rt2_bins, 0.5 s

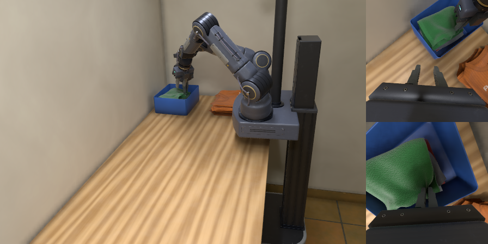R 526 -377 108, 0 0 -100, -55 -84 0, 6. L 492 -137 227, 27 -30 -91, -74 -67 0, 34. Base. Camera 32 1595 809, 23 -88 -41, -97 -23 -5

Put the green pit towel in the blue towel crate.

0 130 131 128 127 127 128 242 128 128 128 128 128 128 176 128 128 128
